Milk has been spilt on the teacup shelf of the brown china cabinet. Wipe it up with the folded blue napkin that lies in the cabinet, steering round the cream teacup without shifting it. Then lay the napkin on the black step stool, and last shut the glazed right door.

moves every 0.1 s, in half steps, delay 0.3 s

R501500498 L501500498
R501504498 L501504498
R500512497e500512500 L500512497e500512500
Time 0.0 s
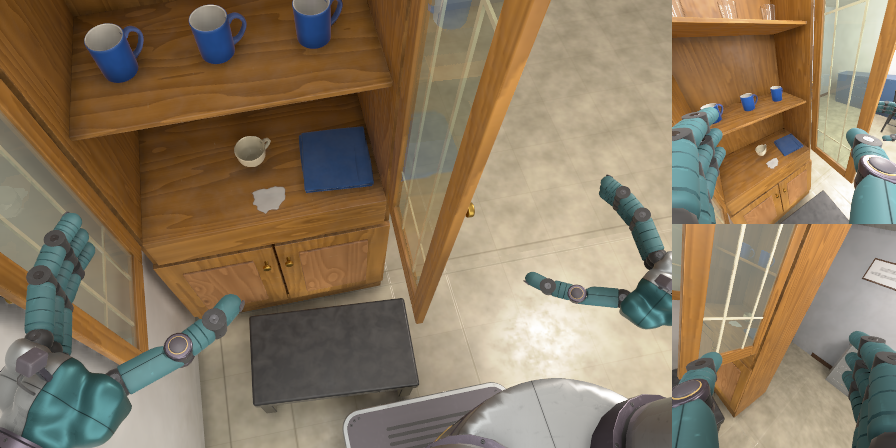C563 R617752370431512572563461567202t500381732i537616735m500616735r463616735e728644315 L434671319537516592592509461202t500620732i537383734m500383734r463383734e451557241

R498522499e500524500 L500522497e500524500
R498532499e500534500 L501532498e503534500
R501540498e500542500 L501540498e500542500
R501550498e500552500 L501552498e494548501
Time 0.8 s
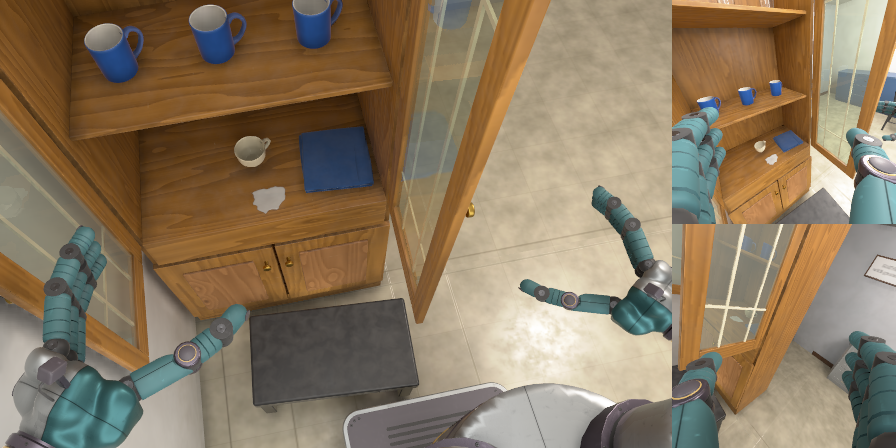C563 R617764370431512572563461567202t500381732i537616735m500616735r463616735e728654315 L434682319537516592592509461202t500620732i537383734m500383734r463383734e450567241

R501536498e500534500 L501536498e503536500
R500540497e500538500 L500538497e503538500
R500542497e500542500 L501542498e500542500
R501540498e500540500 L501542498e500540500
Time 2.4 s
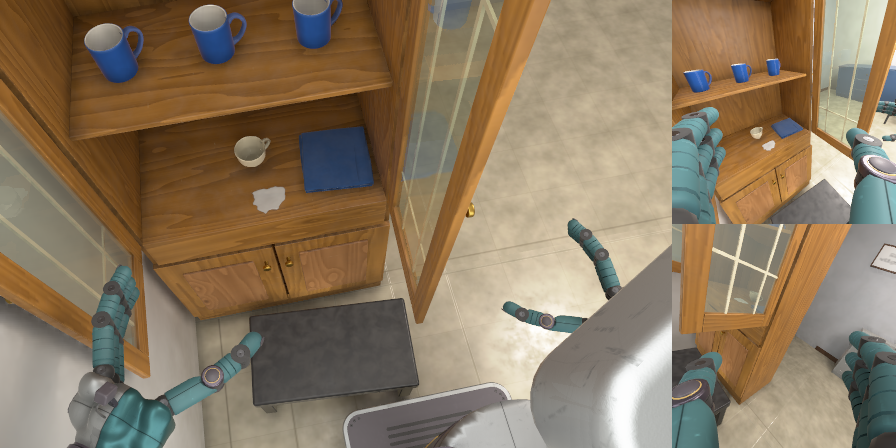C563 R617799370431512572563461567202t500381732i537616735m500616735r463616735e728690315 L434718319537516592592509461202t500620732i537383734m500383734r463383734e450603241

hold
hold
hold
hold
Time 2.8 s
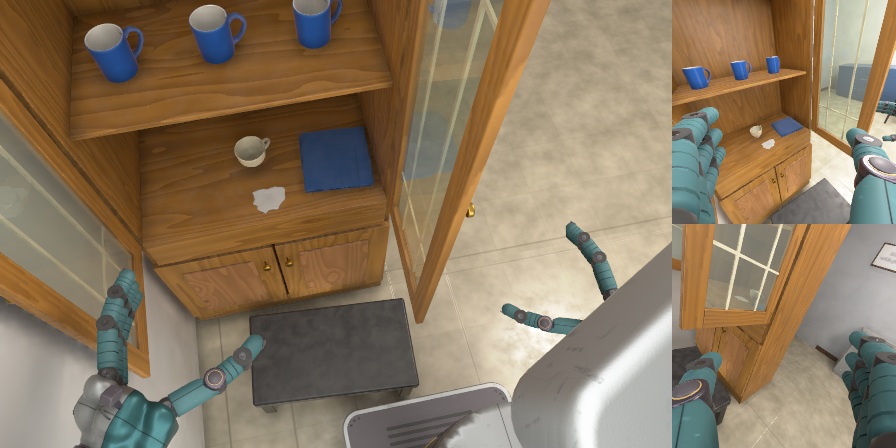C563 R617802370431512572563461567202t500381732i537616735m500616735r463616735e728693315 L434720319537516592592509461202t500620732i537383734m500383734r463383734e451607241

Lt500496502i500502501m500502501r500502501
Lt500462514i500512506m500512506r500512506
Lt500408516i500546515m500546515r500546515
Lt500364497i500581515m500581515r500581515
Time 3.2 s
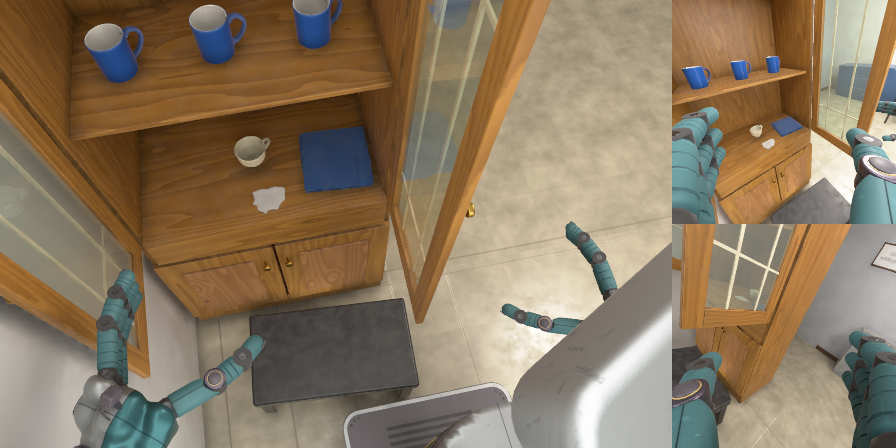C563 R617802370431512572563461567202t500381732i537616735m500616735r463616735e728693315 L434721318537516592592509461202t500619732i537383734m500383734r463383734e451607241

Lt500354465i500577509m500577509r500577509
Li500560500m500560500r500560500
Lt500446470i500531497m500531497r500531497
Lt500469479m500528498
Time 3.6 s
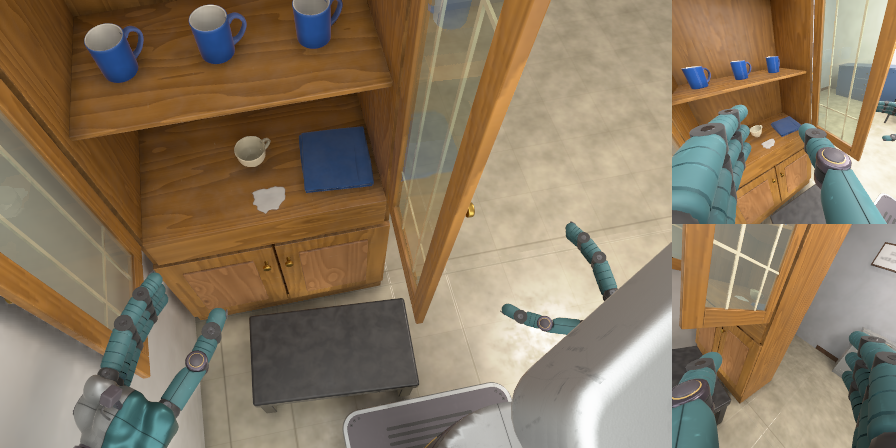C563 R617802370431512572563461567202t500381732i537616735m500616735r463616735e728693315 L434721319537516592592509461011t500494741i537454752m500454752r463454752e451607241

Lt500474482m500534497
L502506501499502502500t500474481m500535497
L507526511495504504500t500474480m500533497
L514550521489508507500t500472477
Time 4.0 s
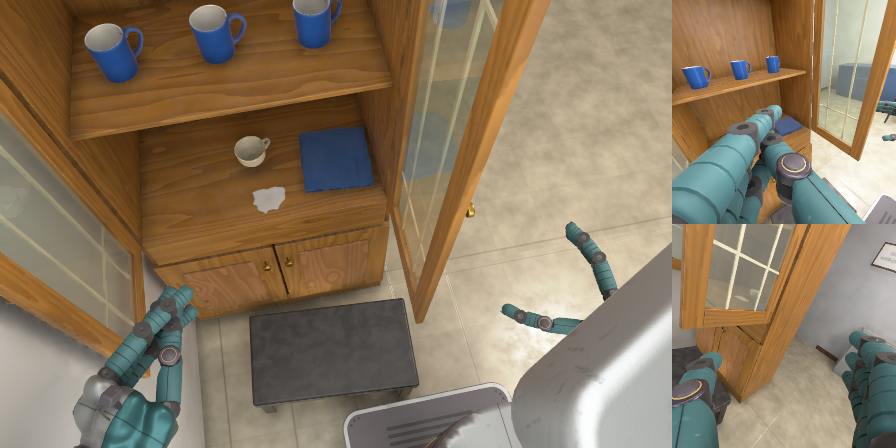C563 R617802370431512572563461567202t500381732i537616735m500616735r463616735e728693315 L434721318537516592592509461000t500471731i537485749m500449753r463485749e451607241

L521572532486514512500m500530497
L525586537482516514500t500470475
L525592540479516514500t500472476m500528496
L525594540478516516500t500471475m500527498
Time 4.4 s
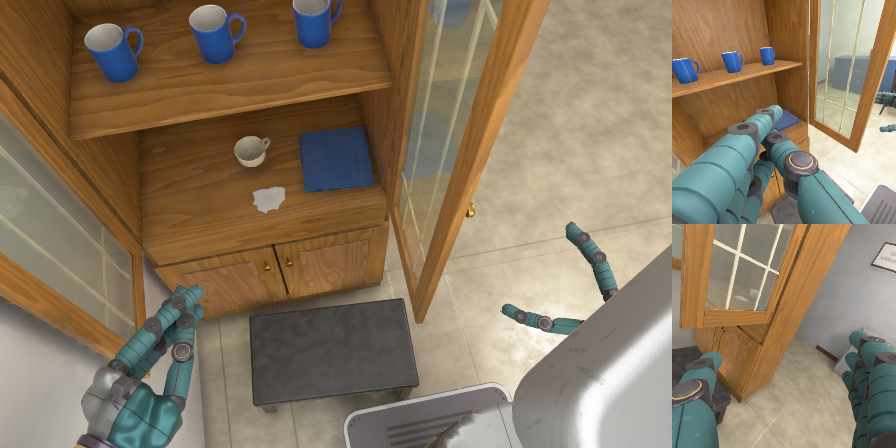C563 R617802370431512572563461567202t500381732i537616735m500616735r463616735e728693315 L437731323542524588588511455000t500473731i537485749m500452753r463485749e447610244

L528594539477516517500t500473475m500522499
L527592541475516519500t500471473m500523499
L527590544477516520500t500471473m500529498
L525588550478516521500
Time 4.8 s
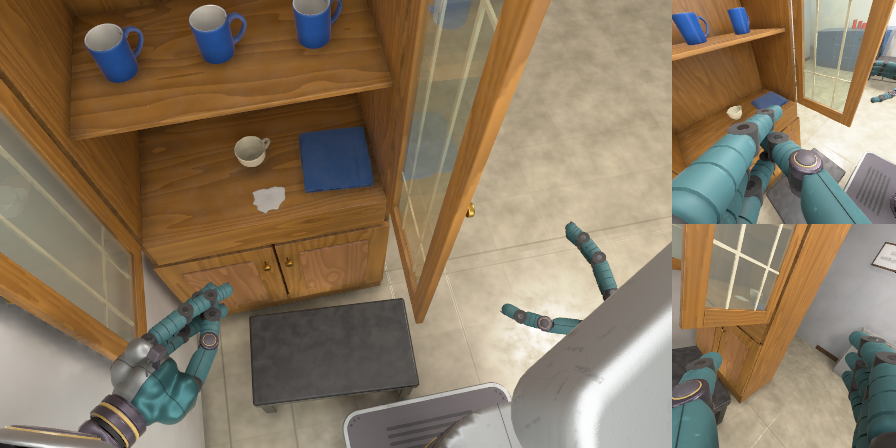C563 R617802370431512572563461567202t500381732i537616735m500616735r463616735e728693315 L442750331550538578581512443000t500470728i537485749m500449753r463485749e442614249

R498502499 L524586554482516524500t500472475
L522584560484514528500t500471474
L521582564485514529500
L520576569488514531500t500472475
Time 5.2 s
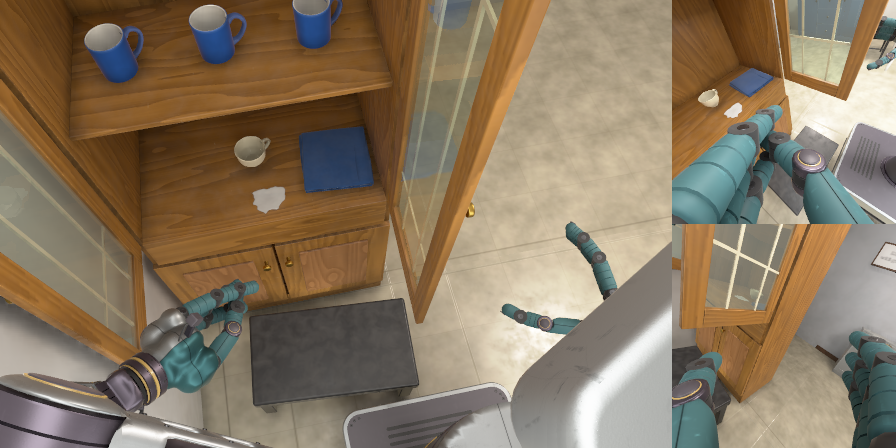C563 R617802370432512572563461567202t500381732i537616735m500616735r463616735e728693315 L449770341554555564571512430000t500471728i537485749m500450753r463485749e438620260

R501500498 L518572575492514534500t500471475
L516566581493514535500t500472476
L517560586497514536500t500471475
L519554590500512536500t500472475
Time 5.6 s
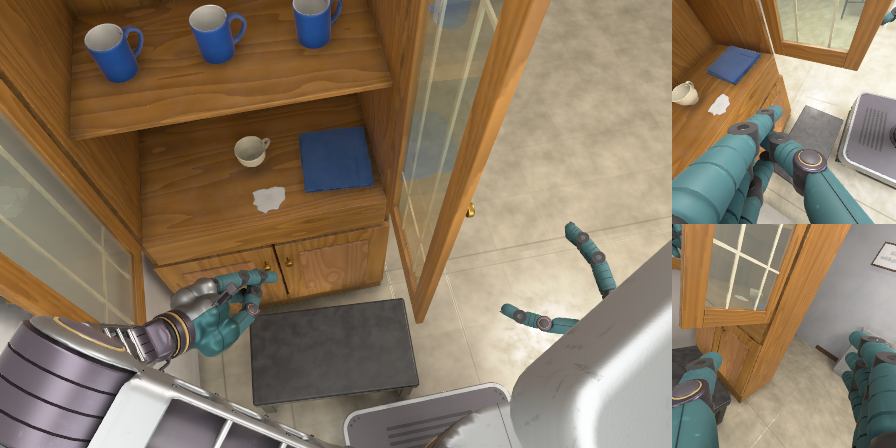C563 R616802370432512572563461567202t500381732i537616735m500616735r463616735e728694315 L453789355549570552558518421000t500472728i537485749m500451753r463485749e436626273

L522544593503510535500t500471475
L527532592506508535500t500472476
L526518581508506529500t500471475
L522508570510504523500t500472476e474534495
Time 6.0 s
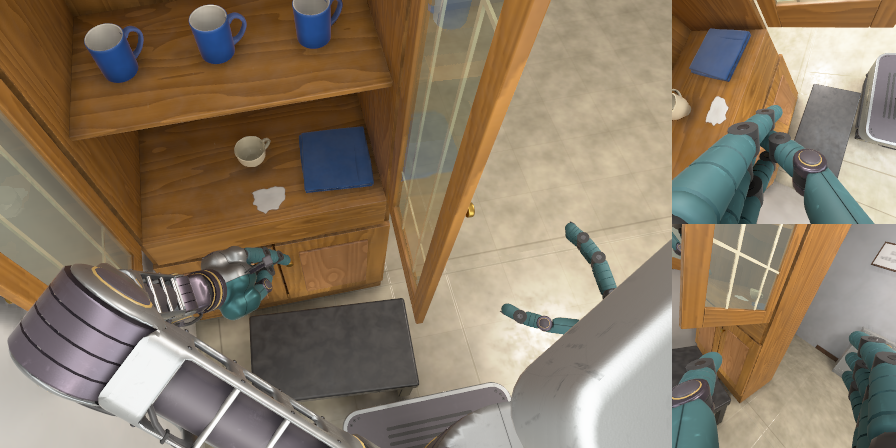C563 R617802370432512572563461567202t500381732i537616735m500616735r463616735e728694315 L456803374537581546543529414000t500472728i537485749m500451753r463485749e437632288

L519504563510504520500t500471475e448554472
L523500556509504517500t500472476e424574448
L516492555512502514500t500471475e420582443
L514490551513502510500t500472476e435578457
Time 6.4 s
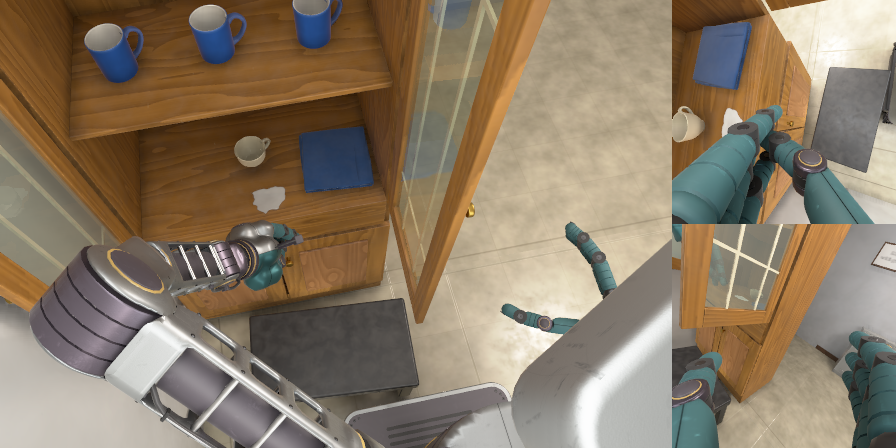C563 R617802370431512572563461567202t500381732i537616735m500616735r463616735e728694315 L462809392523585547531540414000t500472728i537485749m500451753r463485749e437637296

L516490561514502511500t500471475e447580474
L526488578516502515500t500472476e453592492
L535484593521502519500t500471475
L539480601523504520500t500472476
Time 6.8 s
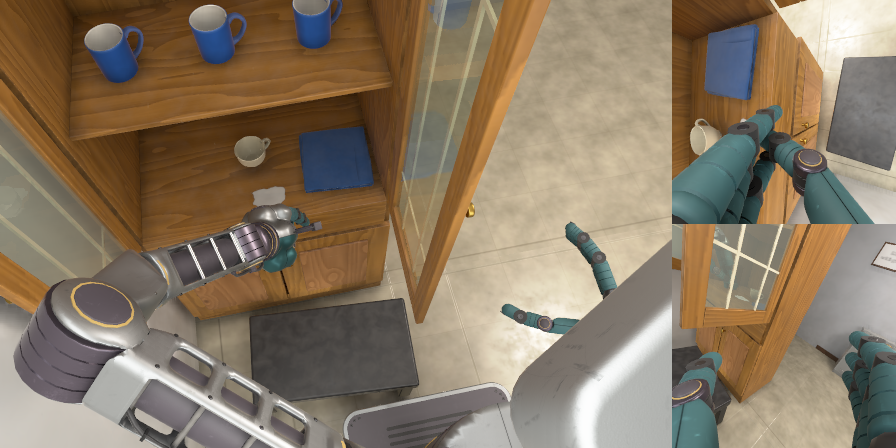C563 R617802370431512572563461567202t500381732i537616735m500616735r463616735e728694315 L467808406515584552523549416000t500472728i537485749m500451753r463485749e425653291

R501500498 L538482598523504520500t500471475e493582542
L538482595523504520500t500472476e500578546
L535484585521504519500t500471475e506570545
L529488568516502515500t500472476e509556540
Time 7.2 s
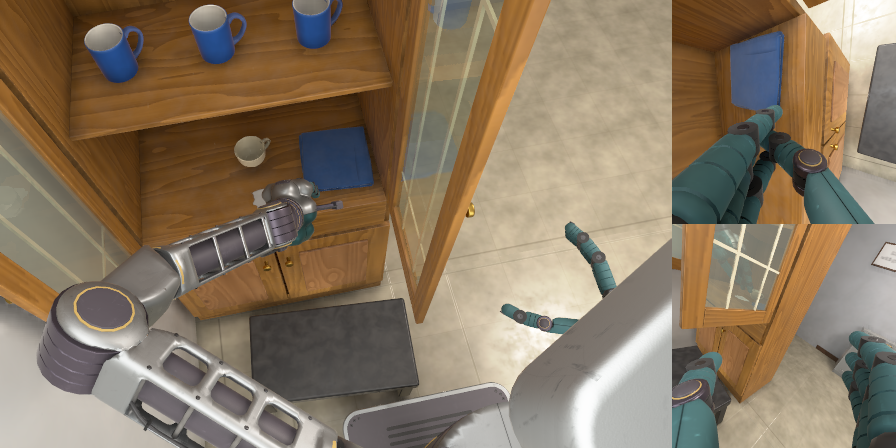C563 R617802370431512572563461567202t500381732i537616735m500616735r463616735e728694315 L473805425506579561514560421000t500472728i537485749m500451753r463485749e422666296

L519492545513502510500t500471475e504538524
R498500499 L508494519t500472476e498524506
Lt500471475
L498500496503500500500t500472476
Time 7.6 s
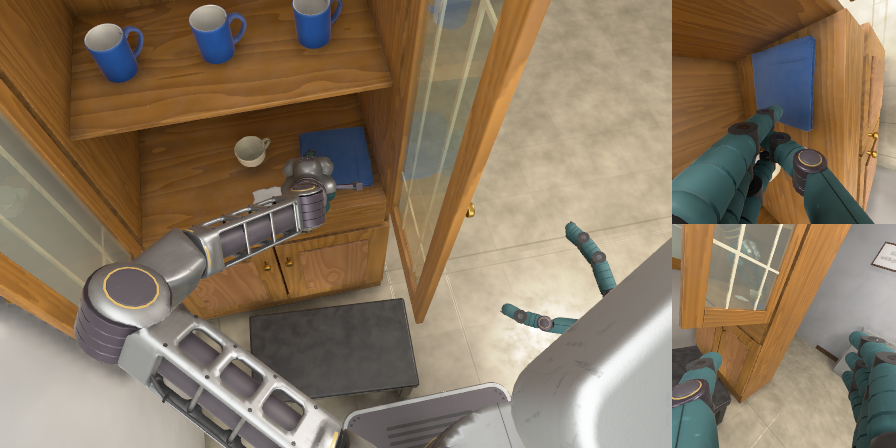C563 R617802370431512572563461567202t500381732i537616735m500616735r463616735e728693315 L480802442498572569504569428000t500472728i537485749m500451753r463485749e425677307

Lt500471475
L501502506t500472476
R500500497 L500506526t500471475
L501512551t500472476e522518537
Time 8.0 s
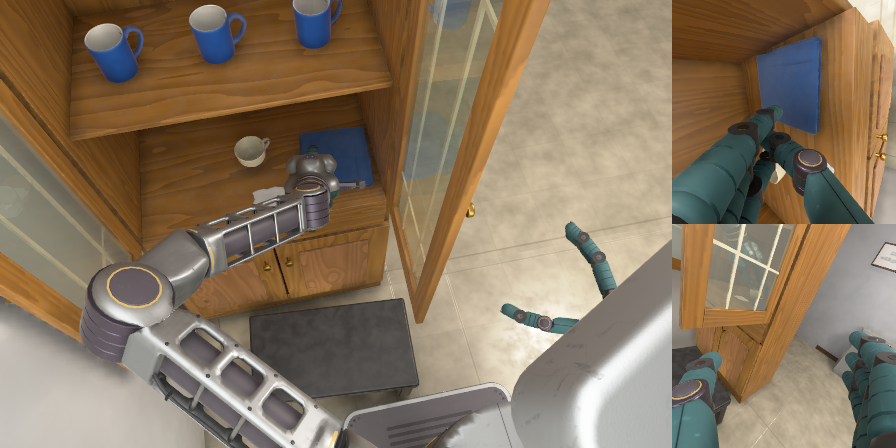C563 R617802370431512572563461567202t500381732i537616735m500616735r463616735e728694315 L480801444497571571503571429000t500472728i537485749m500451753r463485749e425680309

L501516574t500471475e532520550
L504518586t500472476e542524560
L503518591t500471475e545526560
L505518592t500472476e549528561
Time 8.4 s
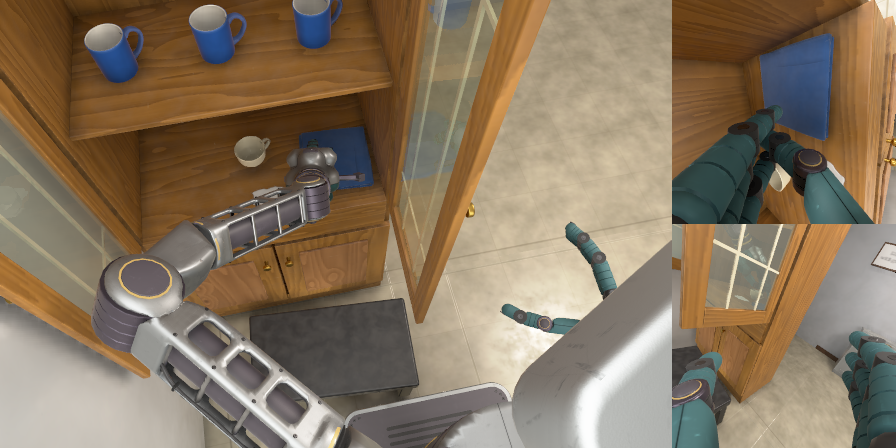C563 R617802370431512572563461567202t500381732i537616735m500616735r463616735e728694315 L481804452498571571503571429000t500472728i537485749m500451753r463485749e428682313

L503518591t500471475e553530562
L503518591t500472476e556532558
L503522588t500471475e560538559
L503528581t500472476e561540555
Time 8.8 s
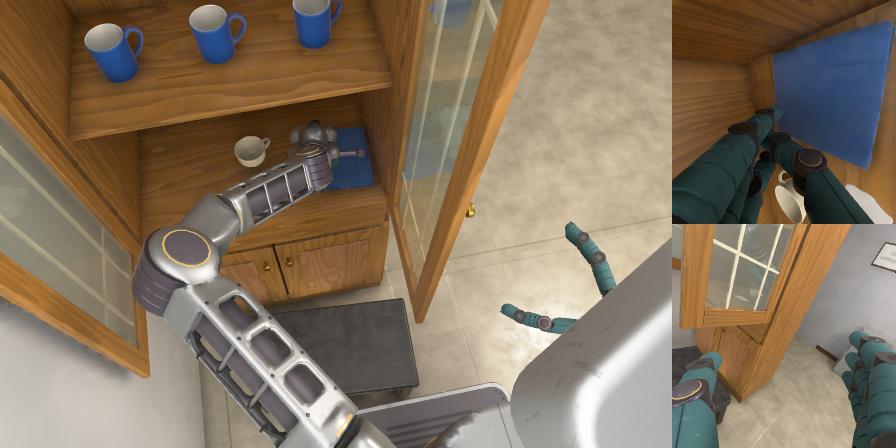C563 R617802370432512572563461567202t500381732i537616735m500616735r463616735e728694315 L481809475498571570503570429000t500472727i537485749m500451753r463485749e441688330

L502538557t500471475e545550540
L500546530t500472476e524556521
L497546510t500471475e508554509
L497538500t500472476e499542502
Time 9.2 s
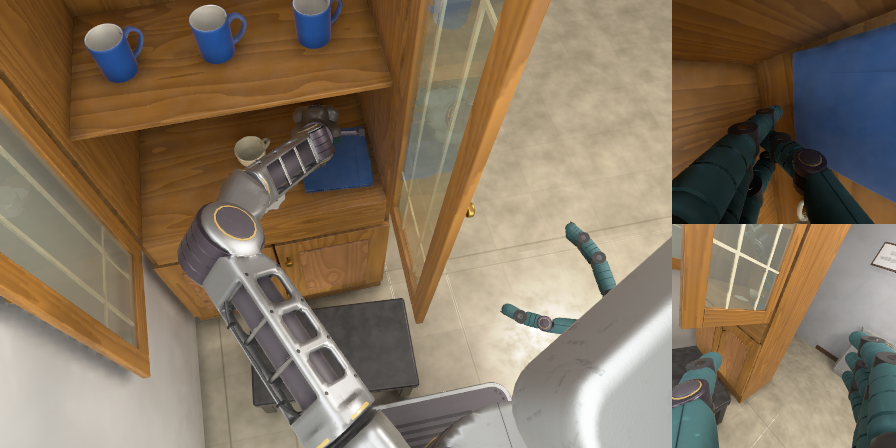C563 R617802370432512572563461567202t500381732i537616735m500616735r463616735e728694315 L482814491498571570503570429000t500472727i537485749m500451753r463485749e452693340

Re499502502 L495522486t500471475e485530491
L496518469t500472476e473522482
L494508452502498501500t500471475e459508468
L497502442500498500500t500472476e456502466
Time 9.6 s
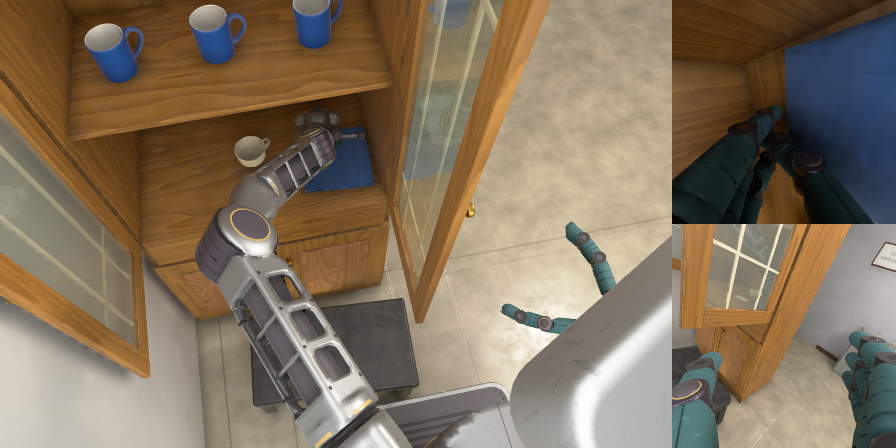C563 R617802370432512572563461567202t500381732i537616735m500616735r463616735e728694315 L482823494498571570503570429000t500472727i537485749m500451753r463485749e456702343

L496504434500496500500t500471475e452504460
L495500435501496498500e453500459
L495504431498496499500e460502464
L496502434498496499500t500472476i500502499
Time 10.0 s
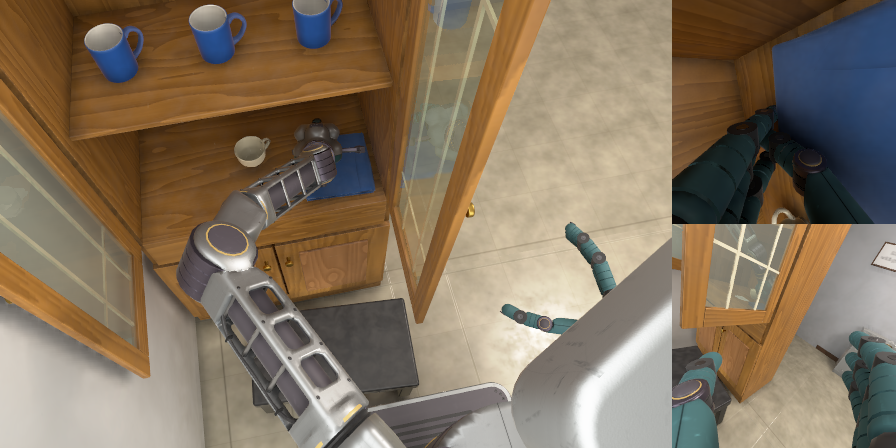C563 R617802370431512572563461567202t500381732i537616735m500616735r463616735e728694315 L481825483496570571503571430000t500472727i537484749m500451753r463485749e448704337

L497502432498496499500t500471475i500503499
L495500435498496499500t500472476
L496486449t500471475i500501500e472486471
L498470466t500472476
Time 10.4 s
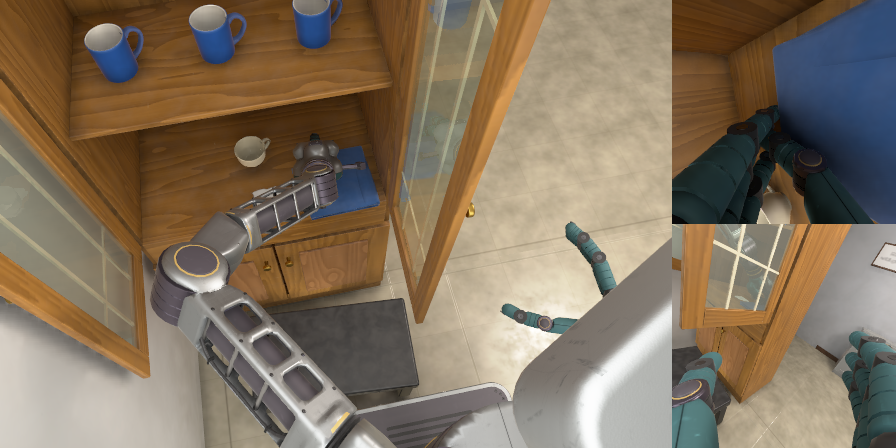C563 R617802370431512572563461567202t500381732i537616735m500616735r463616735e728694315 L480824469493570571506571430000t500472727i537485749m500451753r463485749e438704328

L500452480497498500500t500471475
L505444481500498500500t500472476
L517460452507500501500t500471475i500499500e471490462
Re500500500 L523482422516500502500t500472476e454538442
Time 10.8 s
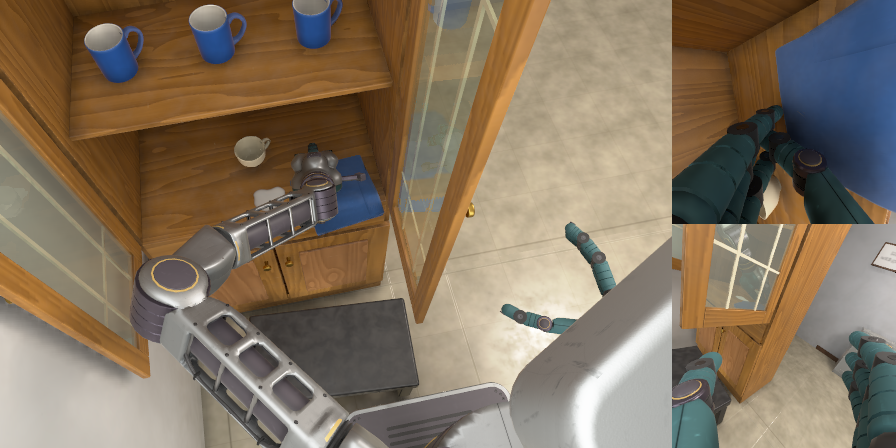C563 R617802370431512572563461567202t500381732i537616735m500616735r463616735e728694315 L479820459492570571508572431000t500472727i537486749m500451753r463485749e432702321

Re499500502 L530500402520500503500t500471475e449570428
L537506400523502503500t500472476e455586427
L538514395523502503500t500471475e462598425
L536514394526500502500t500472476e469604423
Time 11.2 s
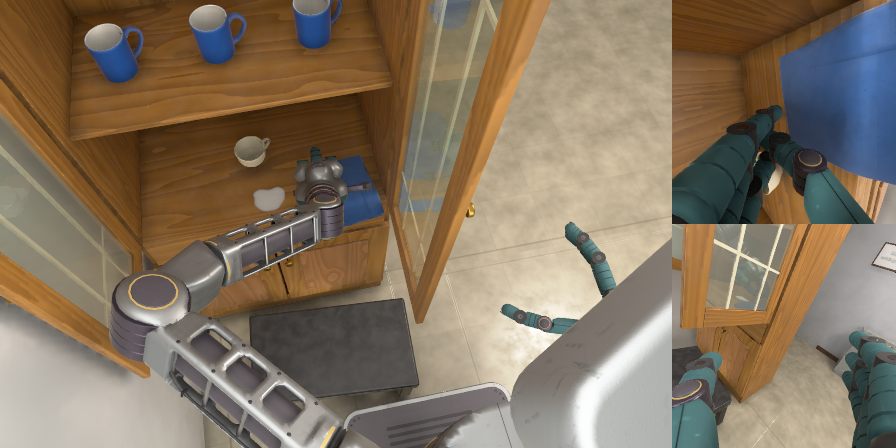C563 R617802370431512572563461567202t500381732i537616735m500616735r463616735e728694315 L483812447491564576508577436000t500472727i537485749m500451753r463485749e426699313

L536518391526500502500t500471475e479608423
L534526397528500504500t500472476e488618420
L524546410529500505500t500471475e500634414
L516560427532500504500t500472476
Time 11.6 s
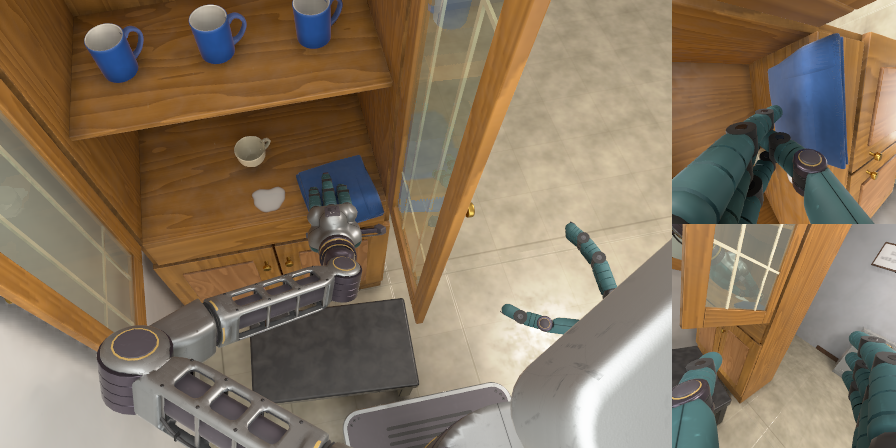C563 R617802370431512572563461567202t500381732i537616735m500616735r463616735e728694316 L491813425490550586506587451000t500472727i537485749m500451753r463485749e417717297

L509560446528500504500t500471475
L506548466519502502500t500472476
L502528484t500471475
L501512493t500472476
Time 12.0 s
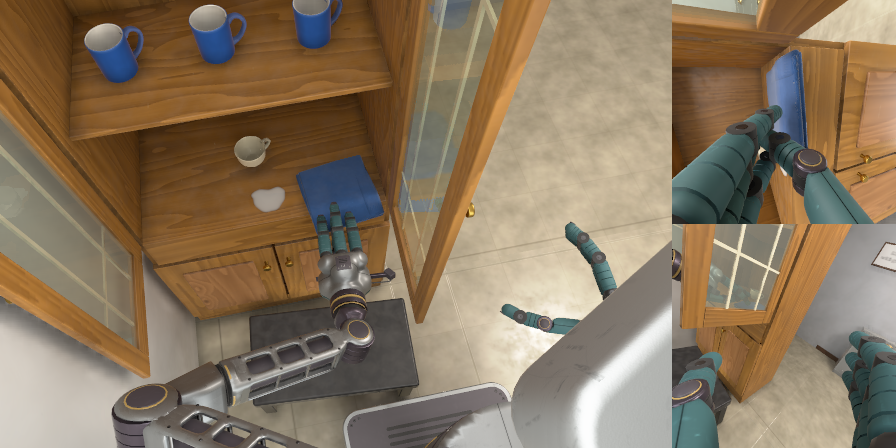C563 R617802370431512572563461567202t500381732i537616735m500616735r463616735e728694316 L495821408489530595503595470000t500472727i537485749m500451753r463485749e417743280

Lt500471475
L500502497500500500500t500472476
Lt500471475
Lt500472476
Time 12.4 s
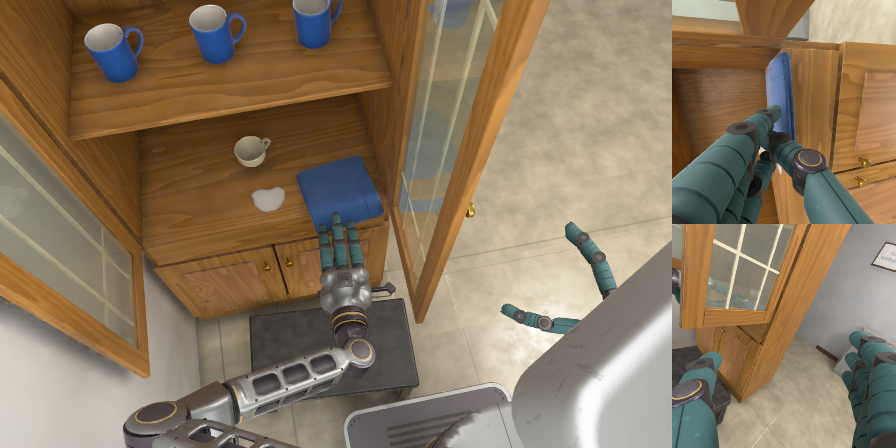C563 R617802370431512572563461567202t500381732i537616735m500616735r463616735e728694316 L495825405489524596503597476000t500472727i537485749m500451753r463485749e419752274

Lt500474477i500499500m500522498r500499500
Lt500497494i500482503m500505500r500481502
Lt500542512i500447501m500472497r500458502
Lt500597517i500418492m500448490r500427495
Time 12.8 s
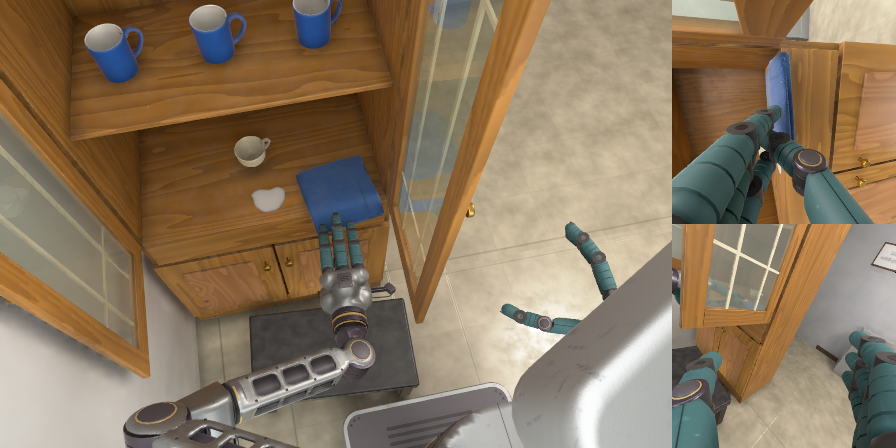C563 R617802370431512572563461567202t500381732i537616735m500616735r463616735e728694316 L495825405489524597503597476000t500472727i537485749m500451753r463485749e419752274

Lt500637505i500421485m500442486r500420486
Lt500603496i500453487m500451485r500445486
Lt500559490i500481493
Lt500532490i500489495m500481493r500486494
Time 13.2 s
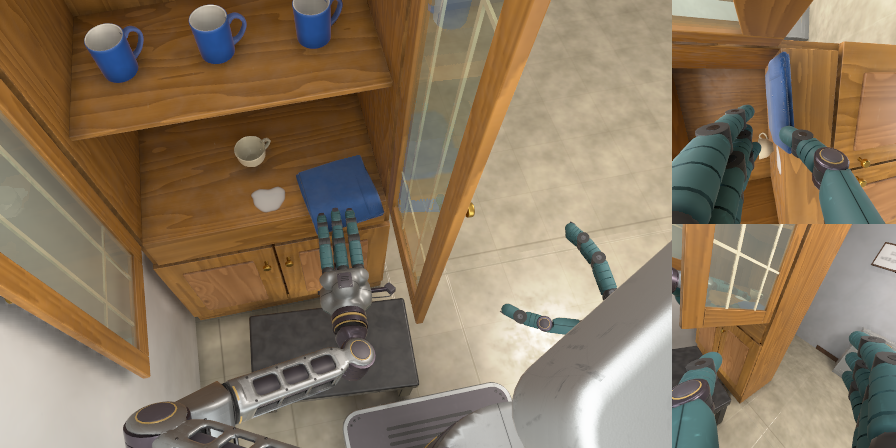C563 R617802370431512572563461567202t500381732i537616735m500616735r463616735e728694316 L495825405489524597503597476111t500552745i537409745m500413748r463416746e419752274

Lt500516495m500487495
Lm500489496
Lt500505498m500496497
Lm500497498
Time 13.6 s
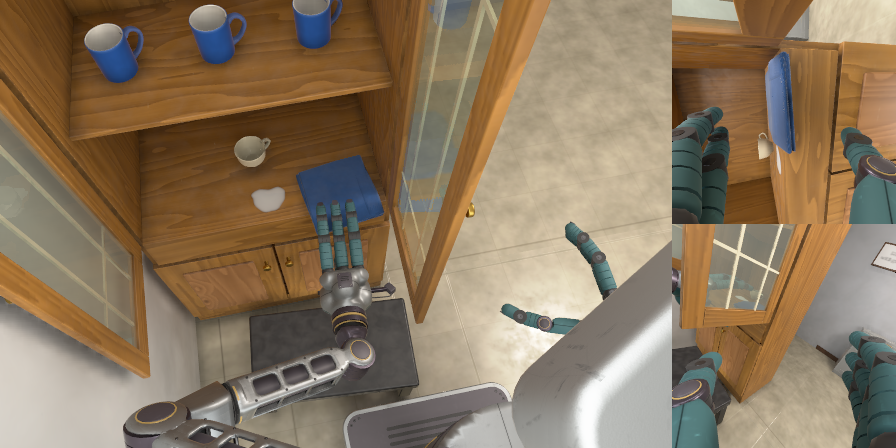C563 R617802370431512572563461567202t500381732i537616735m500616735r463616735e728694316 L495825405489524597503597476202t500617733i537385735m500386739r463385735e419752274

Lt500500499m500496497e499482524
Lt500499500m500494496e498460552
Lm500497498e501452564
L500500500t500499501m500503499e505454565
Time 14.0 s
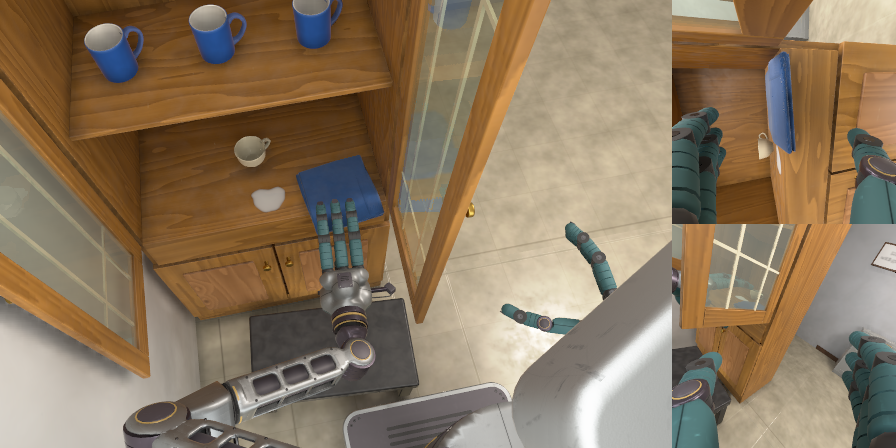C563 R617802370431512572563461567202t500381732i537616735m500616735r463616735e728694316 L495825405489524597503597476202t500622731i537383735m500381737r463384735e419752274

Lm500506501e508454565
Lm500504500e513456565
Lm500501500e516454568
Le518456565
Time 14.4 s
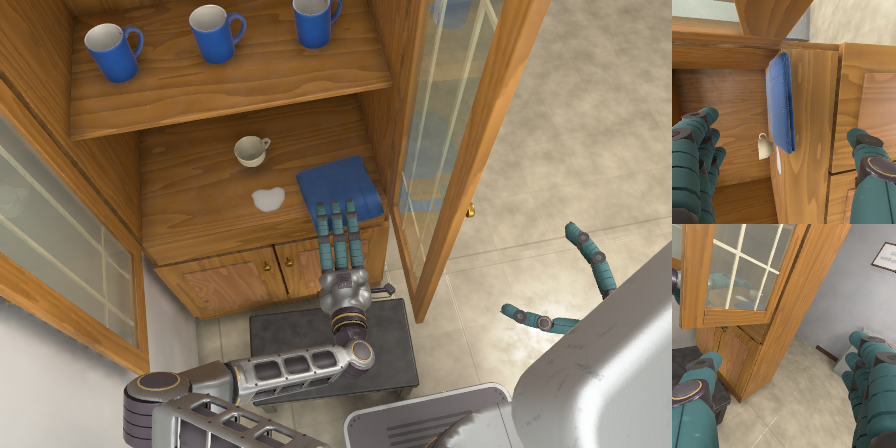C563 R617802370431512572563461567202t500381732i537616735m500616735r463616735e728694316 L495825405490523597503597477202t500620731i537383735m500381735r463384735e419744285

L500498500e521456564
Le524456564
hold
hold
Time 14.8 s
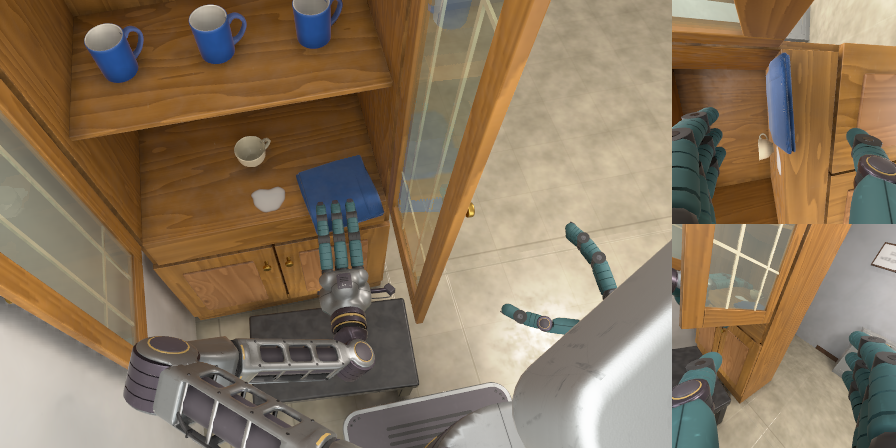C563 R617802370431512572563461567202t500381732i537616735m500616735r463616735e728694315 L495825405490523597503597477202t500620732i537383735m500383735r463384735e422734299

hold
Le504496508
hold
hold
